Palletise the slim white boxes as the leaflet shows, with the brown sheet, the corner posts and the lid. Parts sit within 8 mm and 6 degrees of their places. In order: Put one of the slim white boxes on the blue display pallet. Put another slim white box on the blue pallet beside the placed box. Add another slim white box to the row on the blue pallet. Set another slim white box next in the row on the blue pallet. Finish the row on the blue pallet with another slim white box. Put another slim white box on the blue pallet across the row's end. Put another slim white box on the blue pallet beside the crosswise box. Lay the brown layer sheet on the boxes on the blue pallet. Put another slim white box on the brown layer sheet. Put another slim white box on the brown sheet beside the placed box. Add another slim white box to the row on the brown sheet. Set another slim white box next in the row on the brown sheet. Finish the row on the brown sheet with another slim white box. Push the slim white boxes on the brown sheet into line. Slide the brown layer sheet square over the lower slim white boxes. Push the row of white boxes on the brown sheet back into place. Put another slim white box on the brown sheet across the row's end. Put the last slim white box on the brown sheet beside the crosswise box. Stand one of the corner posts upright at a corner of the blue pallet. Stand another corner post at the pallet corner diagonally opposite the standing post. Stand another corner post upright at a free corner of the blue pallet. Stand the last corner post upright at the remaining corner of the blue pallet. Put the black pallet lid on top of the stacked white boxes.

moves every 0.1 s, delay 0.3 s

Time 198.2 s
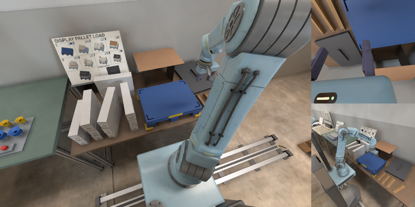C553 R560610373500600501405501470072e547519304

hold
B500504500
B500514500
B500527500
B500540500
B500550500
B500556500
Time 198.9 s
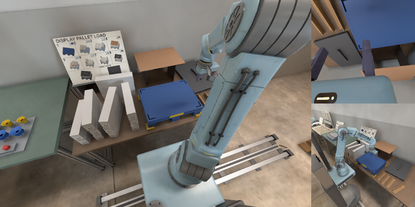C553 R560610373500600501405500470072e548519304

B500559500
B500559500
B499555500
B499548500
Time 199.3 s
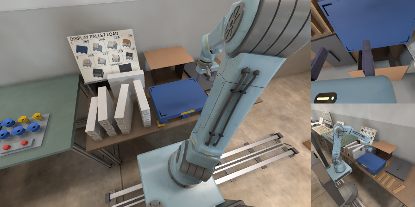C553 R560610373500600501405500470072e550519305

B500539500
B501527500
B500513500
hold
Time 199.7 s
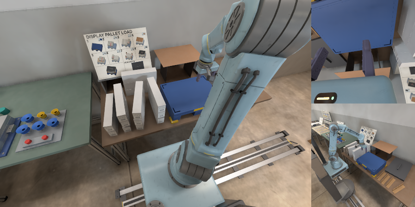C553 R560610373500600501405501470072e549519305

hold
hold
hold
hold
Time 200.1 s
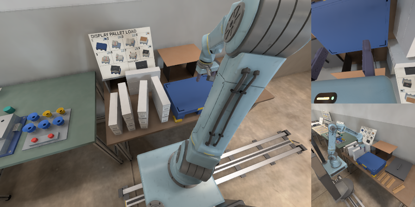C553 R560610373500600501405501470072e547519304

hold
R500489500
R499479500
R492481501
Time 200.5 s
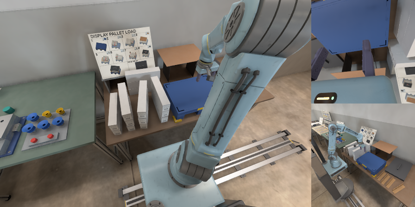C553 R560610373500600501405501470072e547519304

R482489502
R468502504
R457512505500500500493
R450520507
